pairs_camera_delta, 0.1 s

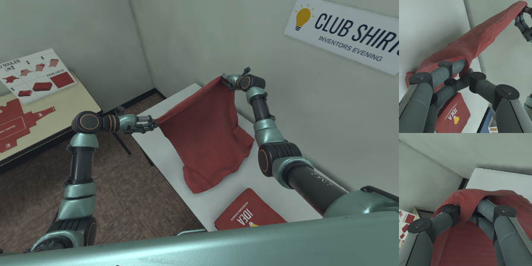R 138 -277 833, -32 -36 87, 74 48 47, 0, tips 0 -7 146, 12 2 147, -12 4 147. L -192 -38 663, 68 -4 73, 60 -53 -59, 0, tips 0 2 145, 12 -7 147, -12 0 145. Base. Head -6 54. Camera 929, 0 -58 -82

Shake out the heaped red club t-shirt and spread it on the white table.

R: position x=+2 y=+0 z=-1 rotation rx=+0.1 ry=-0.1 rz=+0.2 thumb thumb_x=+0 thumb_y=+31 thumb_z=-21 index index_x=+0 index_y=-26 index_z=-16 middle middle_x=+0 middle_y=-25 middle_z=-15 | L: position x=+1 y=+1 z=-2 rotation rx=-0.1 ry=-0.2 rz=+0.0 thumb thumb_x=+0 thumb_y=-30 thumb_z=-21 index index_x=+0 index_y=+26 index_z=-15 middle middle_x=+0 middle_y=+19 middle_z=-12 | base forward=+31 left=+23 turn_left=+0.0
